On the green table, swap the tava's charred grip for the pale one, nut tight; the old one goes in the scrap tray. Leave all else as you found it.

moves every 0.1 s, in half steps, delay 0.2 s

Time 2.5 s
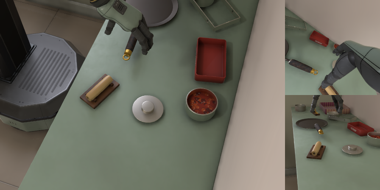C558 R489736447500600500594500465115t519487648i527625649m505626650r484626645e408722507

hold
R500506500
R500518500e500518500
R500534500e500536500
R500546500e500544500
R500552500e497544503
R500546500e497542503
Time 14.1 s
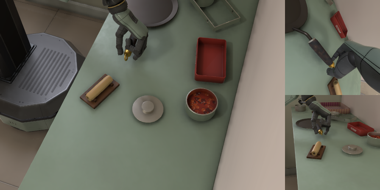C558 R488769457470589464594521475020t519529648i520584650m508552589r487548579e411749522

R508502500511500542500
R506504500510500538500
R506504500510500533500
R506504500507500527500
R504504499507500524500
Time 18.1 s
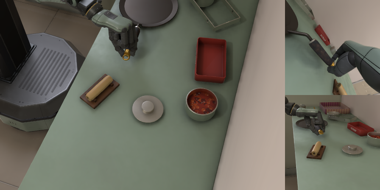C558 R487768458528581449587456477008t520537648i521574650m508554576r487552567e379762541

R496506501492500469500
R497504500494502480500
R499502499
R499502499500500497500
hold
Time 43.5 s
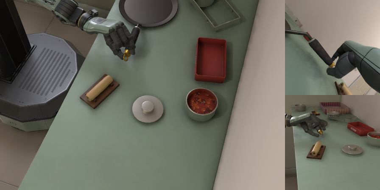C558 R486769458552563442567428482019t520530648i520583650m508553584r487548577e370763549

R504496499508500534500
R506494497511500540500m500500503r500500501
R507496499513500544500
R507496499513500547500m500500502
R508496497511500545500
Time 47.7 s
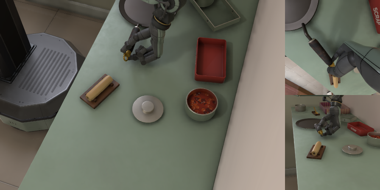C558 R488769457413545480548587487010t519534648i521575650m508553589r487548579e449705508

Rt500509498m500500496r500500497
R500498500500500497500m500500496r500500497
R500498500497500492500i502491497m500500496r500501497
R499498501496500484500t501510498i502490497m500500496r500501497
R497496500494500480500m500500496r500501497
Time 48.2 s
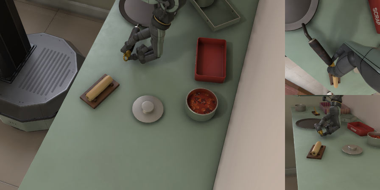C558 R488769457414546480549586487009t519535648i521574650m508552582r487549572e448706508

R496496501494500480500t501512497i501489496m500501497
R496496501494500477500t501513497i502487496r500501498
R496496501494500477500t501514496i502486495m500501499r499502499
R496496501493500476500t501516496i502484495
R496496501492500469500
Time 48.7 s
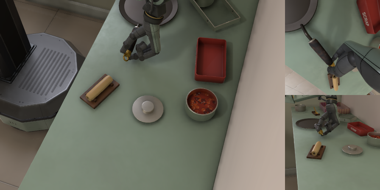C558 R488769457424561477564575483009t519535648i521574650m508553576r487550568e438723512

R496494501490500465500
R493494501490500462500
R493496501490500456500
R490496501487500453500
R490496501487500450500
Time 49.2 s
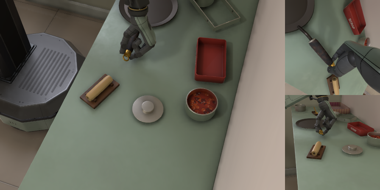C558 R488769457446579471584550478009t519536648i521574650m508554576r486552568e425738517

R489498503487500448500
R489498503486500446500
R489500503486500446500
R489502503487500448500
R489502503487500450500
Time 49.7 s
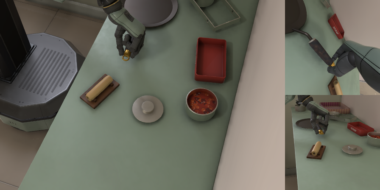C558 R487769457483590461596507475009t519536648i521574650m508554576r486552568e401754527

R490502501487500453500
R493504501487500453500
R493504501487500453500
R492506503489500455500
R494506503489500460500
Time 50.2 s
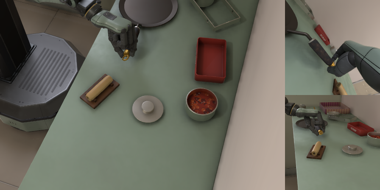C558 R486769457529581449586455477009t519536649i521574650m508554576r486552568e379762541

R496504501492500472500
R497502500496500482500
R497502500497500492500
hold
R500500500
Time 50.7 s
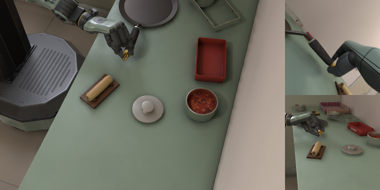C558 R486769458552564443568429482009t519536649i521574650m508554576r486552568e370763549

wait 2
Rt501510497i501491497
Rt500502500i500498500
Rt500499500i500501500
hold
Rt500499500
Ri500501500
Rt500496500i499504500
Rt500494500i499507500m500500502r500498505
Rt500496500m500499509r501497508
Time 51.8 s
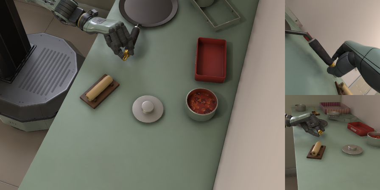C558 R486769458552563443567428482012t519534649i521576650m508554576r486552568e369763549

Rm500499507r501497508
Rr500499506
Rm500499505r500500504
hold
hold
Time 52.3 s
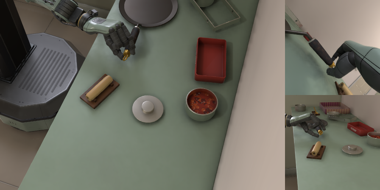C558 R486769458552563443567428482020t519529649i520583650m508552583r487548577e370763549

R501498501500500503500m499501502
R503498500503500511500m499501502
R504498499504500521500
R506496497510500533500
R506494497511500540500
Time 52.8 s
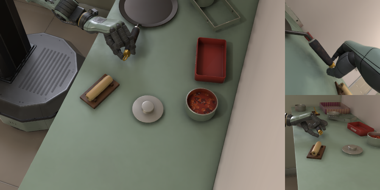C558 R486769458551564443569430482020t519529649i520584650m508552588r487549579e370763548

R506494497511500545500
R507496499511500545500
R508496497511502545500
R510498499513500550500
R510498499514500554500
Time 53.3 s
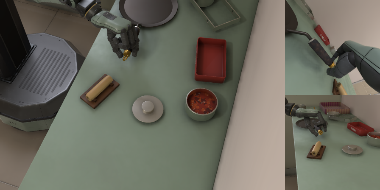C558 R486768457526582449588459477020t519529649i520584650m508552589r487549579e382761539

R510500499515500555500
R511500497515500558500
R513500499514500559500
R511500500514500557500
R508502500514500551500
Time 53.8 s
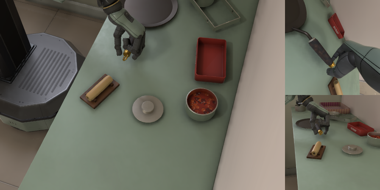C558 R487769457478590462596513475020t519529649i520584650m508552589r487549579e407751524

R507502499514500545500
R507504499511500540500
R507504499508500537500
R506504500507500533500
R506502500507500527500
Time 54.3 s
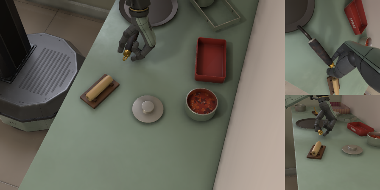C558 R488769457438574473579558479020t519529649i520584650m508552589r487549579e429734515

R504504499506500523500
R503504500506500523500
R503504500506500523500
R503502500506500520500
R503502500504500516500
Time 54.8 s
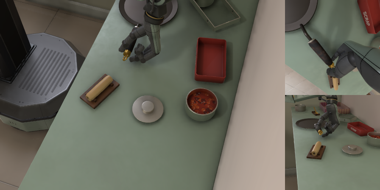C558 R488769457420556478559579484020t519529649i520584650m508552589r487549579e441719511

R501502499503500511500
hold
hold
hold
hold
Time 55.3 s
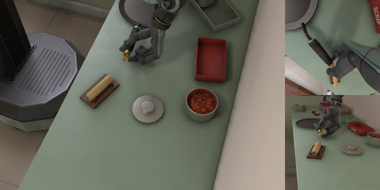C558 R488769457413545480548587486020t519529649i520584650m508552589r487549579e449704508

R499500501t500503500i500498500
Rt500506500i500495500
R499500501i500494500
Rt500505500i500494500
Rt501505500i501494500
